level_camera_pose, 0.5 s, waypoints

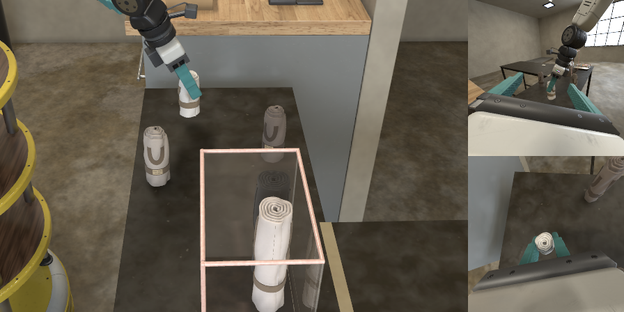R -81 671 1135, 39 91 16, 37 0 -93, 32. L -210 532 1317, 63 7 -78, -76 29 -58, 110. Camera 770, 1 60 80, 100 -2 0
R480668534539591516537500407032 L448633579563507422424529442110

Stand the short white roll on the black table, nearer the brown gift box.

R478677541539591516538500408031
